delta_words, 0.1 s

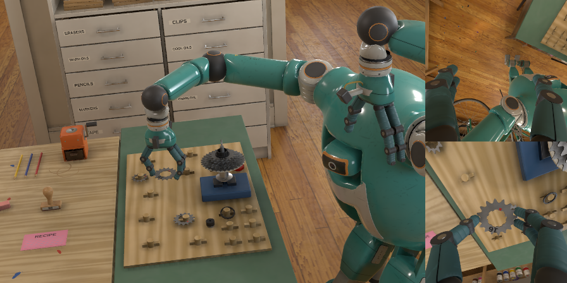R -208 945 1604, 1 100 0, 97 -1 -23, 59, tips 0 -38 145, 12 38 147, -12 38 147. L 269 621 1127, 0 100 0, -42 0 91, 126, tips 0 75 145, 12 -74 147, -12 -74 147. Base. Camera 1092, -3 47 88, 100 7 0

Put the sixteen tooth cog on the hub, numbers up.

R right 47 up 35 away 26 ccw 11 close 15t500509499i500493499m500494500 L right 0 B500500500
